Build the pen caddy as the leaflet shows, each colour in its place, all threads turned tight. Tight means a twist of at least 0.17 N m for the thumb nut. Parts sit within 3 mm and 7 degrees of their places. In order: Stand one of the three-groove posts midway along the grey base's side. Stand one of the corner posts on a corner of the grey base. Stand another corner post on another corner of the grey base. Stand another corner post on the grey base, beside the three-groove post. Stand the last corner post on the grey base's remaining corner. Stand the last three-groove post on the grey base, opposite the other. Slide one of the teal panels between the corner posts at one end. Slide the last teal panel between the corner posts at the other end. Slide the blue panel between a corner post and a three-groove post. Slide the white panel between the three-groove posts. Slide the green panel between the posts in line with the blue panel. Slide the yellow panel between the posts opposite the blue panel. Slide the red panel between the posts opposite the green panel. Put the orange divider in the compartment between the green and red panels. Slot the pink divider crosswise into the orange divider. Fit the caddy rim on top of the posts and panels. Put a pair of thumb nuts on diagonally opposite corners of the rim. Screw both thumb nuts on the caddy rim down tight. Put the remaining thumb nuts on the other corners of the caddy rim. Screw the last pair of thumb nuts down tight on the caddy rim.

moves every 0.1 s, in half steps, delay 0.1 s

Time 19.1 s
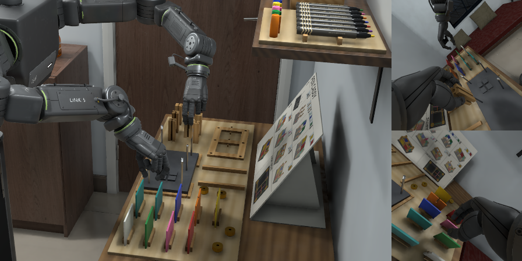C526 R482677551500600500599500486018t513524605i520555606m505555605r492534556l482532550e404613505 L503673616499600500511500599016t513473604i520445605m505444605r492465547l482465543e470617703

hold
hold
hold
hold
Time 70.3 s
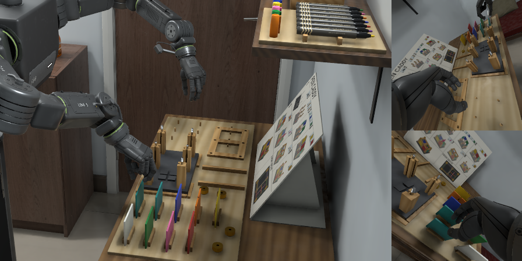C526 R473690568500600500599500486018t513524605i520555606m505555605r492534556l482532550e416618509 L503677673500600500448500585032t513483604i520439605m505438606r491466555l482468550e441616744

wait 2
R498498501
hold
L498498496
hold
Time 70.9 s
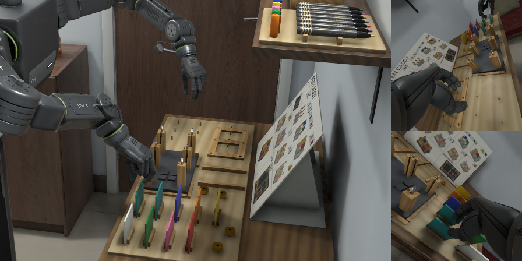C526 R473690568500600500599500486018t513524605i520555606m505555605r492534556l482532550e416618509 L504677674500600500448500585032t513483604i520439605m505438606r491466555l482468550e441615744

hold
hold
hold
R497520499
R499542498t500504500i500496500m500497500
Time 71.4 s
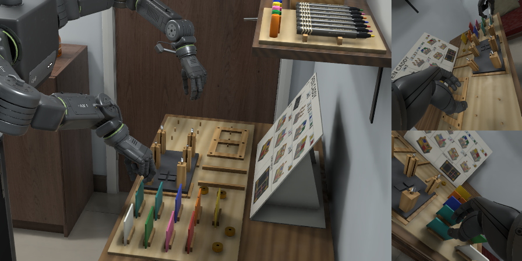C526 R473690568500600500599500486018t513524605i520555606m505555605r492534556l482532550e416618509 L504677674500600500448500585032t513483604i520439605m505438606r491466555l482468550e441615744

R498558496t500506500i500494500m500495500e518524511
R499558498t500506500i500494500m500494500
R497540499t500506500i500494500m500494500
R497520499t500506500i500494500m500494500
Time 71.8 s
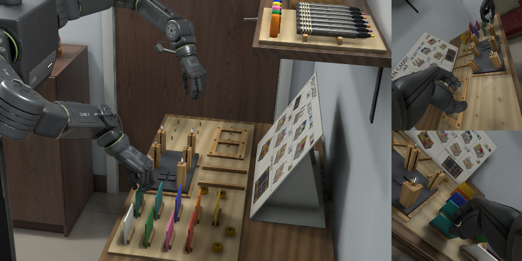C526 R474698568500600500599500486009t513529605i520550606m505550606r492534556l482532550e418621510 L504677674500600500448500585032t513483604i520439605m505438606r491466555l482468550e441615744

Rt500506500i500494500m500494500
Rt500503499i500497499m500499499
Rt501507497i499497498m500498498r500500499
Rt501512495i498495497m500496497r500500497l500500498
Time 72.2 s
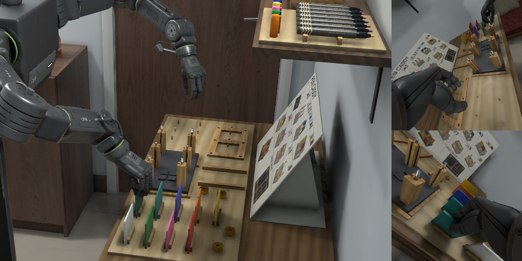C526 R474701568500600500599500486001t513532606i521545607m505546606r492534556l482532550e419622511 L504677674500600500448500585032t513483604i520439605m505438606r491466555l482468550e441615744

Rt501514494i499496497m500495497l501500498
Rl501500498
R499500498i499495497m499496498r500500498l501501498
Rt501512496r500500498
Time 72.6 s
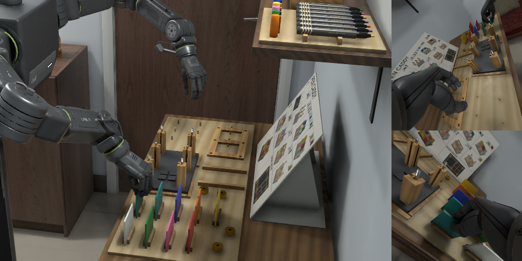C526 R474701568500600500599500486000t513533604i520545606m506545605r492533553l483532548e419622511 L504677674500600500448500585032t513483604i520439605m505438606r491466555l482468550e441615744

hold
R497500499r500500498l500500498
hold
hold
R497474499t501510496r500500498l500500498
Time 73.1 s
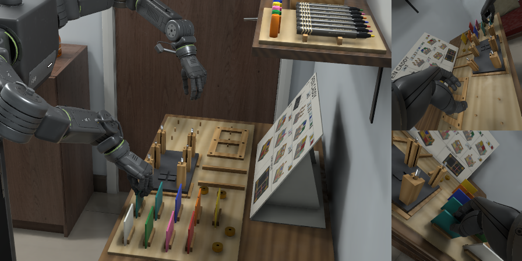C526 R474701568500600500599500486000t513534604i520546606m505546605r492533550l482533545e419622511 L504677674500600500448500585032t513483604i520439605m505438606r491466555l482468550e441615744

R497442499t501509497
R497404499r500501498l500501499e477452488 Le502502499
R499378503500498500500t501509497m500496499
R503372516500494500500i498495498
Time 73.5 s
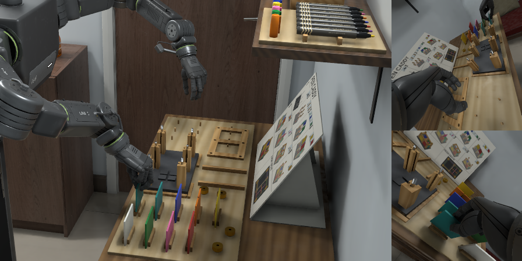C526 R474694567500600500599500486000t513533604i520545605m505546605r492534548l482533544e417619509 L504677674500600500448500585032t513483604i520439605m505438606r491466555l482468550e441615744

R506384532500484500500t501508497r499501499l500501499
R516414561500464500500i499495498
R524446588500442500500e543462527
R532474609502426499500m500497498r500501500e563468542
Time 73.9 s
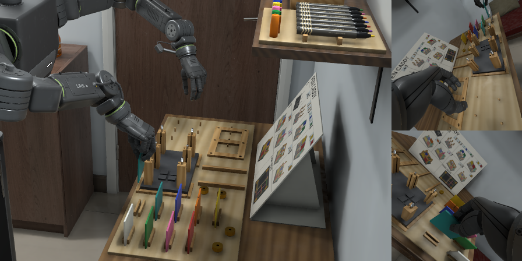C526 R475675572500600500600500494000t513533604i520545605m505546605r491535547l482535543e415610509 L504677674500600500448500585032t513483604i520439605m505438606r491466555l482468550e441616744

R536488622504418498500e574476552
R536496628504416498500e580478560
R537498630503416497500t502508497e585482571
R537500630503416497500e585480580
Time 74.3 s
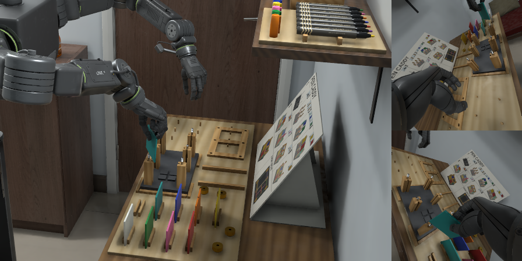C526 R481671591500600501593500537000t513533604i520545605m506546605r492536547l482535543e426605517 L504677674500600500448500585032t513483604i520439605m505438606r491466555l482468550e441616744

R538500632505416496500e585484591
R540500631505416496500e581492597
R542500630505416496500e577516597
R541498629505416496500
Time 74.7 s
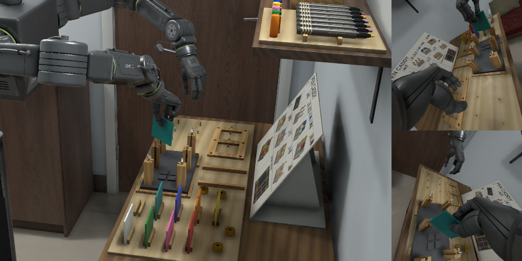C526 R487672612500600501566499575000t513533604i520545605m506546605r492536547l482535543e440602531 L504677674500600500448500585032t513483604i520439605m505438606r491466555l482468550e441616744

R537498626505420498500
R528504606505432498500
R518512579505450498500
R508512547504470498500
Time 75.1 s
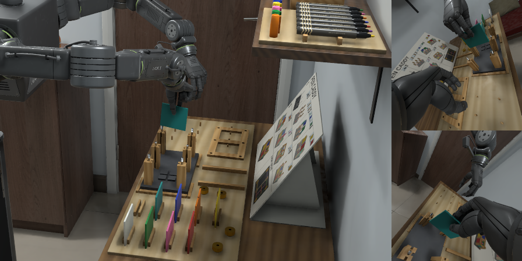C526 R494672632500600502527498596000t513533604i520545605m506546605r492536547l482535543e451611547 L504677674500600500448500585032t513483604i520439605m505438606r491466555l482468550e441616744

hold
R498502505502494499500
hold
hold
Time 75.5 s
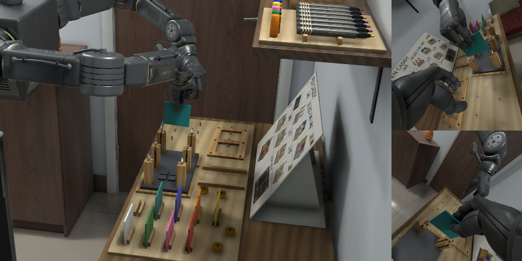C526 R495673638500600504514496599000t513533604i520545605m506546605r492536547l482535543e454616552 L504677674500600500448500585032t513483604i520439605m505438606r491466555l482468550e441616744

hold
R499508498501504493500
R499516498501508488500
R500524496502508495500
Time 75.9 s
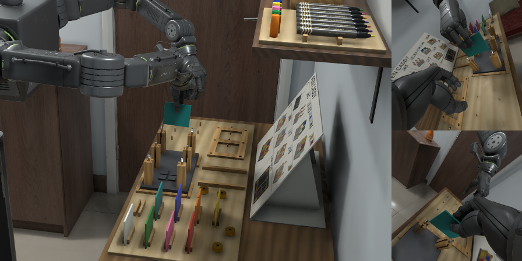C526 R495674638501600504514496599000t513533604i520545605m506546605r492536547l482535543e454616552 L504677674500600500448500585032t513483604i520439605m505438606r491466555l482468550e441616744

R500526496502504505500 L497498497
R501520497
R499510498501500506500
hold
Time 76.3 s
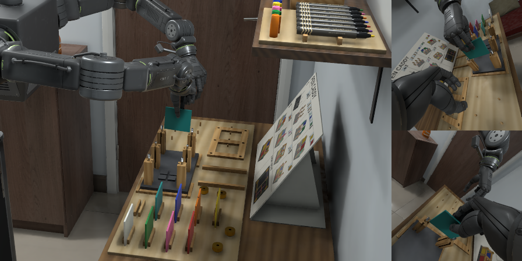C526 R496678638501600505517495598000t513533604i520545605m506546605r492536547l482535543e454619552 L504677674500600500448500585032t513483604i520439605m505438606r491466555l482468550e441616744

hold
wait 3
R497498497
Re500498500
hold
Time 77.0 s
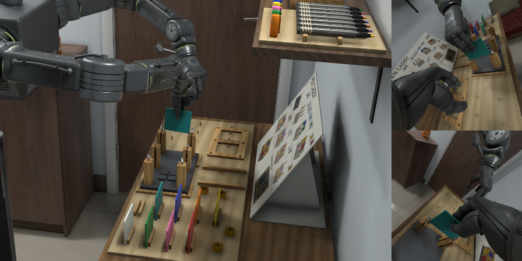C526 R496678638500600505517495598000t513533604i520545605m506546605r492536547l482535543e454619552 L504677674500600500448500585032t513483604i520439605m505438606r491466555l482468550e441616744

hold
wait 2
R497500499
R496502500
R496506500
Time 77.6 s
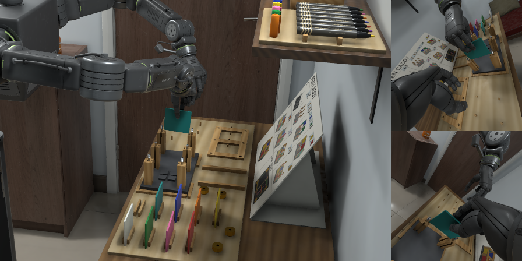C526 R495678638500600505517495598000t513533604i520545605m506546605r492536547l482535543e454619552 L504677674500600500448500585032t513483604i520439605m505438606r491466555l482468550e441616744

R497508499
R499506498
R502506499
R499504498499500494500
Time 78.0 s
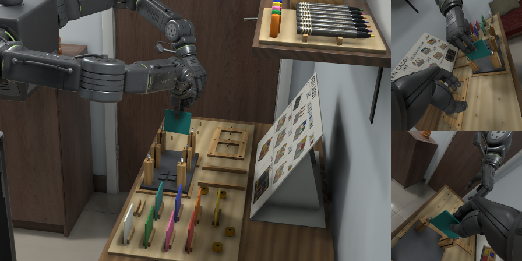C526 R495679638500600505517495598000t513533604i520545605m506546605r492536547l482535543e454619552 L504677674500600500448500585032t513483604i520439605m505438606r491466555l482468550e441616744

R493506499500500489500
R490506498500500489500
R488506499500500489500
hold
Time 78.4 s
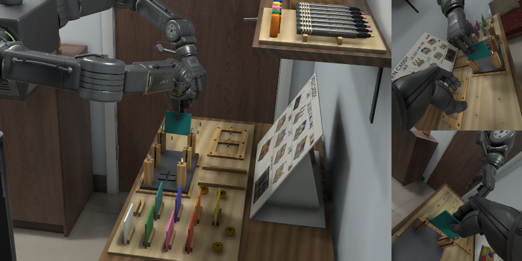C526 R495680638504600505517495598000t513533604i520545605m506546605r492536547l482535543e454619552 L504677674500600500448500585032t513483604i520439605m505438606r491466555l482468550e441616744

hold
hold
R497500499
hold
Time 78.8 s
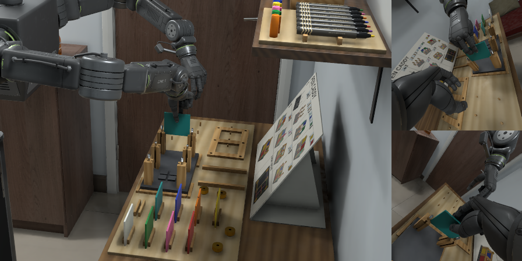C526 R495681638507600504517494598000t513533604i520545605m506546605r492536547l482535543e454618551 L504677674500600500448500585032t513483604i520439605m505438606r491466555l482468550e441616744

hold
R497520499e504506509
R497542499
R497558499
R499564498
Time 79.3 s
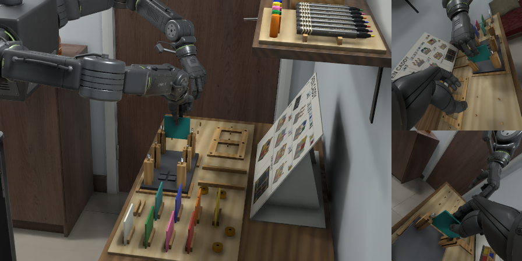C526 R495685638507600504517494598000t513533604i520545605m506546605r492536547l482535543e454619552 L504677674500600500448500585032t513483604i520439605m505438606r491466555l482468550e441616744

R499564498
R497560499500500500500t501506499i499497499
R497542499t500502500i500499500m500499500
Rt500499500i500501500m500501500
